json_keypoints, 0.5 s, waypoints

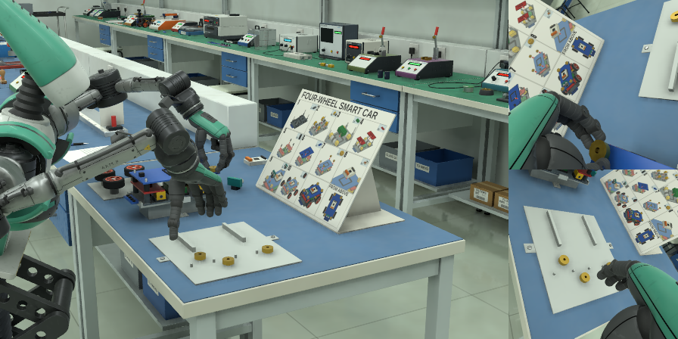R 431 -367 138, 0 0 -100, 50 87 0, 96, tips 15 -21 118, 21 114 119, 4 115 121, -12 116 117, -27 111 98. L 531 113 113, -1 1 -100, -89 45 2, 17, tips 16 -31 124, 24 -62 125, 7 -63 125, -10 -40 60, -21 -40 54. Base. Camera 335 -1601 583, 17 95 -27, 98 -17 -1
{"right": {"points": [431.7, -367.3, 257.9, 402.2, -417.7, 138.1, 460.0, -317.2, 137.7], "thumb": [15.0, -20.8, 118.2], "index": [21.4, 114.1, 118.9], "middle": [4.4, 114.8, 120.9], "ring": [-12.4, 115.5, 116.6], "little": [-27.4, 110.7, 97.8]}, "left": {"points": [532.8, 111.6, 232.6, 515.0, 121.2, 112.9, 547.7, 104.8, 112.3], "thumb": [16.0, -30.8, 123.9], "index": [24.2, -62.3, 125.4], "middle": [6.7, -62.5, 125.1], "ring": [-9.7, -40.0, 59.6], "little": [-21.2, -40.1, 54.1]}, "base": [0.0, 0.0, 0.000]}

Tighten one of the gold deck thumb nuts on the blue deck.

{"right": {"points": [431.9, -367.4, 257.9, 402.5, -417.9, 138.1, 460.2, -317.3, 137.7], "thumb": [15.5, -20.2, 118.0], "index": [20.7, 114.3, 119.3], "middle": [4.5, 115.0, 120.9], "ring": [-12.3, 115.5, 117.1], "little": [-27.8, 112.8, 96.0]}, "left": {"points": [532.6, 112.8, 232.2, 527.6, 123.0, 112.3, 537.0, 103.3, 112.2], "thumb": [15.5, -46.7, 119.0], "index": [22.7, -54.4, 123.1], "middle": [6.3, -53.8, 121.9], "ring": [-10.6, -41.8, 56.2], "little": [-21.2, -41.1, 52.0]}, "base": [-0.1, 0.0, 0.000]}
